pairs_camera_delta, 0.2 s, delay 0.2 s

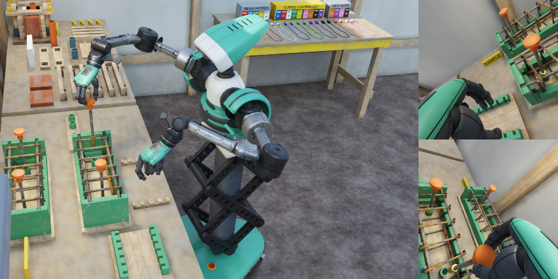R -485 -159 1865, -6 83 56, -54 44 -72, 33, tips 22 22 124, 19 71 125, 5 69 125, -11 43 56, -21 38 54. L -207 120 1625, -7 83 55, 88 -21 43, 41, tips 15 -19 125, 24 -74 125, 6 -74 126, -9 -40 65, -21 -39 60. Base. Camera 1284, 7 -83 -55

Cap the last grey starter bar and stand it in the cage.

R: position x=-2 y=+41 z=+29 grip=-15 thumb thumb_x=+0 thumb_y=+53 thumb_z=-29 index index_x=+1 index_y=-31 index_z=-12 middle middle_x=+1 middle_y=-26 middle_z=-12 ring ring_x=+0 ring_y=+0 ring_z=-1 little little_x=+1 little_y=+0 little_z=+0 | L: position x=+0 y=+0 z=+0 rotation rx=-0.1 ry=+0.0 rz=+0.0 grip=-1 thumb thumb_x=+0 thumb_y=+0 thumb_z=+0 index index_x=+0 index_y=+0 index_z=+0 ring ring_x=+0 ring_y=+0 ring_z=+0 little little_x=+0 little_y=+0 little_z=-1
